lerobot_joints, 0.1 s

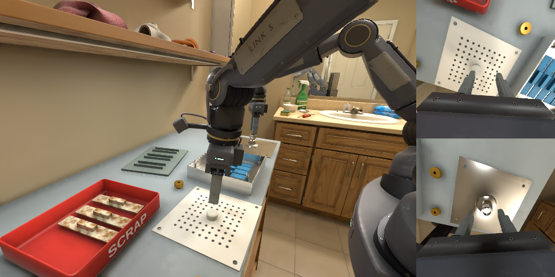R joints -21 48 -20 68 -5 69 -29, 583 -145 79, 0 0 -100, 62 -79 0, 52. L joints 27 17 22 111 -36 50 -130, 419 302 56, 9 2 -100, 57 -82 4, 45. Torso joints 461. Base. Camera 185 593 301, 63 -71 -31, -74 -68 3
{"right_j1.pos": -21.3, "right_j2.pos": 47.9, "right_j3.pos": -20.0, "right_j4.pos": 67.8, "right_j5.pos": -5.3, "right_j6.pos": 68.7, "right_j7.pos": -29.0, "right_grip.pos": 47, "left_j1.pos": 27.4, "left_j2.pos": 17.4, "left_j3.pos": 21.7, "left_j4.pos": 111.4, "left_j5.pos": -35.5, "left_j6.pos": 50.0, "left_j7.pos": -130.2, "left_grip.pos": 41, "t1.pos": 461.3, "forward.pos": 0.0, "left.pos": 0.0, "turn_left.pos": 0.0}

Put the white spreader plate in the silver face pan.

{"right_j1.pos": -21.3, "right_j2.pos": 47.8, "right_j3.pos": -20.0, "right_j4.pos": 67.9, "right_j5.pos": -5.3, "right_j6.pos": 68.7, "right_j7.pos": -28.9, "right_grip.pos": 47, "left_j1.pos": 29.8, "left_j2.pos": 19.1, "left_j3.pos": 20.3, "left_j4.pos": 109.4, "left_j5.pos": -33.5, "left_j6.pos": 53.1, "left_j7.pos": -132.2, "left_grip.pos": 41, "t1.pos": 461.3, "forward.pos": 0.0, "left.pos": 0.0, "turn_left.pos": 0.0}
